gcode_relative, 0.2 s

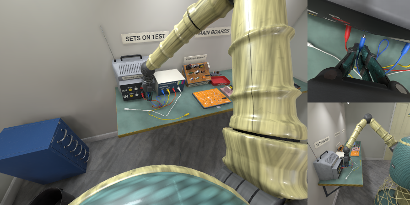R 719 -201 64, 6 -1 -100, -11 -99 0, 10. Camera 127 -28 614, 67 -24 -70, -34 -94 0

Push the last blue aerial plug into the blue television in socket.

G91 G1 X5.6 Y-0.6 Z-0.2 A0.0 B0.0 C0.0 S0.2
